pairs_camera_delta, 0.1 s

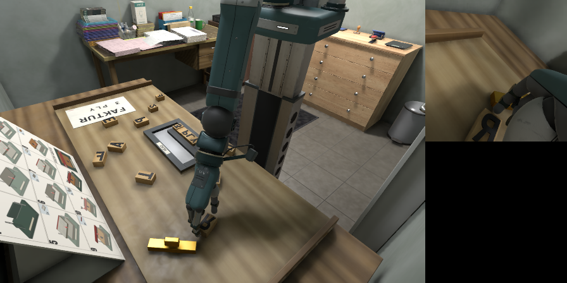R -15 187 561, 9 82 56, -53 51 -68, 37, tips 15 11 124, 15 83 126, 6 43 74. Camera 534, 4 -79 -62

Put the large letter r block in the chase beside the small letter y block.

position x=+1 y=+3 z=+2 rotation rx=+0.0 ry=+0.0 rz=+0.0 grip=-5 thumb thumb_x=+0 thumb_y=+3 thumb_z=+0 index index_x=+0 index_y=-5 index_z=+0 middle middle_x=+0 middle_y=+0 middle_z=+0
